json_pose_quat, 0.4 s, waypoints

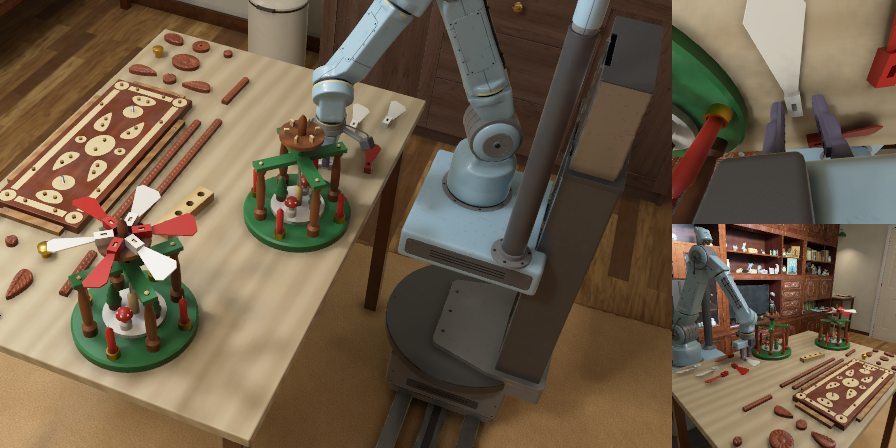R 383 175 29, 0 0 -100, 11 -99 0, 28. Base. Camera -42 1494 1163, 20 -69 -69, -93 -35 8
{"arm": {"position": [0.383, 0.175, 0.029], "rotation": [0.002, -0.999, -0.053, -0.001], "gripper": 0.028}, "base": [0.000, 0.000, 0.000]}

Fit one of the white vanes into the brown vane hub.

{"arm": {"position": [0.382, 0.172, 0.016], "rotation": [0.002, -0.999, -0.052, -0.003]}}
